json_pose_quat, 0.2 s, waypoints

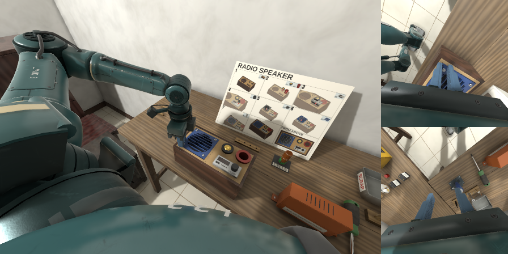R 334 -435 1063, 1 0 -100, 36 93 1, 49. L 340 275 915, 0 0 -100, 93 37 0, 13. Base. Head 37 45. Camera 94 49 1321, 56 43 -71, 61 -80 0
{"right": {"position": [0.334, -0.435, 1.063], "rotation": [0.003, 0.185, 0.983, 0.003], "gripper": 0.049}, "left": {"position": [0.340, 0.275, 0.915], "rotation": [0.001, 0.559, 0.829, 0.001], "gripper": 0.013}, "base": [0.000, 0.000, 0.000], "head": [0.651, 0.786]}

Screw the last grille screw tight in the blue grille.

{"right": {"rotation": [0.002, 0.182, 0.983, 0.001]}, "left": {"position": [0.337, 0.273, 0.915], "rotation": [0.001, 0.321, 0.947, 0.001]}, "head": [0.637, 0.786]}
